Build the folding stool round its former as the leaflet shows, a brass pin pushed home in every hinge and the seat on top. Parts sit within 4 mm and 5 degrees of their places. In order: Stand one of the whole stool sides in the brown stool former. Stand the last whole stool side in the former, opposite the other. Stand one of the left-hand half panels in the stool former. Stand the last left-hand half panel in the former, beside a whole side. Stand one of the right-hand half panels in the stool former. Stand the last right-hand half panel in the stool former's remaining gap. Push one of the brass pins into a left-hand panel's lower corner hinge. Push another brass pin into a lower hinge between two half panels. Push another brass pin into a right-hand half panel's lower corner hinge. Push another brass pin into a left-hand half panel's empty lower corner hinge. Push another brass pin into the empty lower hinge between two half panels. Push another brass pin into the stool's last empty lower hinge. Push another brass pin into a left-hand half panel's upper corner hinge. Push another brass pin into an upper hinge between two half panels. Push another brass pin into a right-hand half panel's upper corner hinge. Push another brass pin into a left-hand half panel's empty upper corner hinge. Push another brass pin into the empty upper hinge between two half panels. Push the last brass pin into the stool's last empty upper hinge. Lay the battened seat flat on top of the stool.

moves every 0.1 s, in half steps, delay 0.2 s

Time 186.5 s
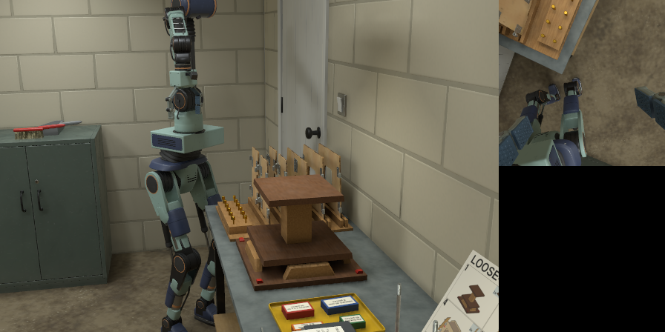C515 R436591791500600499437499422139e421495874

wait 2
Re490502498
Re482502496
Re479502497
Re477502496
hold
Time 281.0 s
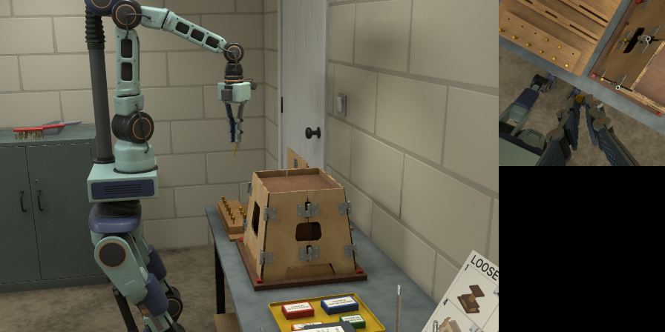C515 R487595706500600500581500442011e405494699

B500477500
B500474500
B500472500
B500469500
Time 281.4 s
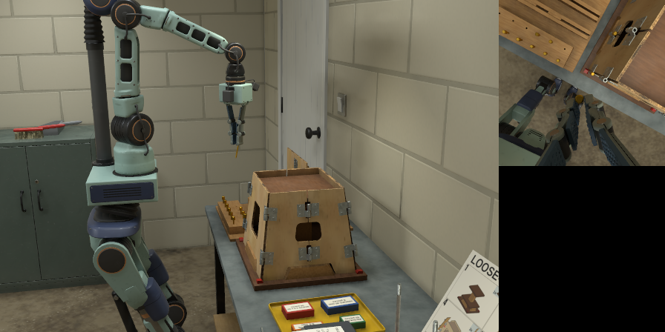C515 R489595696500600500581500442011e407494688

B500467500
B500465500
B500464500
B501463500
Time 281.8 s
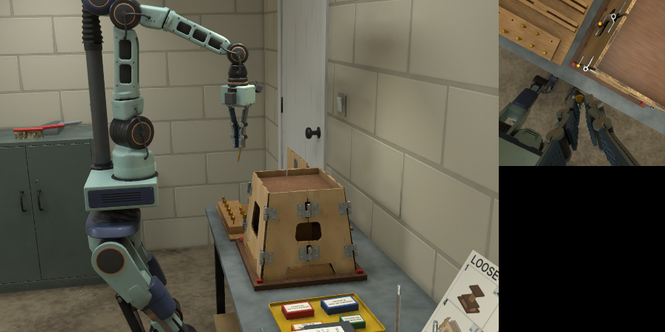C515 R491595682500600500581500442011e409494674

B501462500
B500461500
B500461500
B500461500
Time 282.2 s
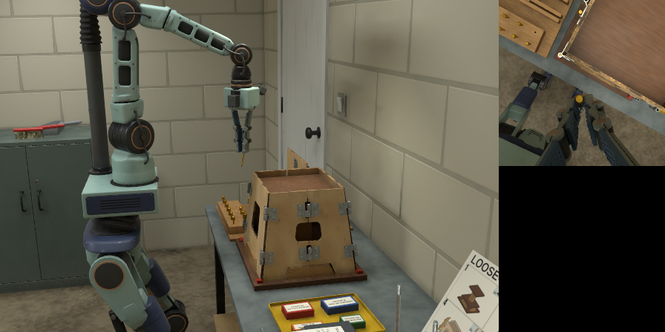C515 R494595665500600500581500442011e412494657

B500462500
B500463500
B500464500
B500465500
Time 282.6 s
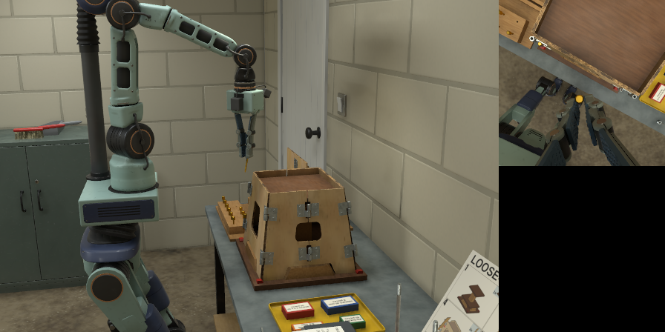C515 R496595651500600500581500442011e414494645

B501467500
B501469500
B500470501
B500473501
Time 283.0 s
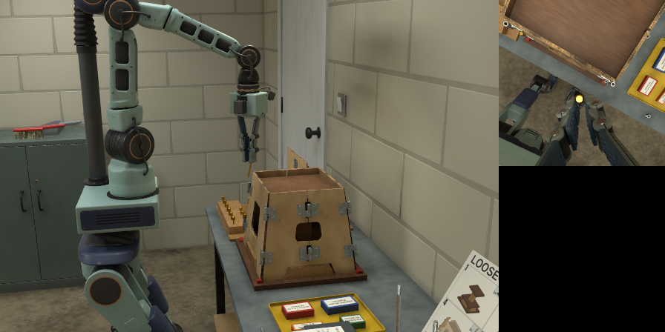C515 R499595636500600500581500442011e417494630

B500476500
B500479499
B500482500
B500485500
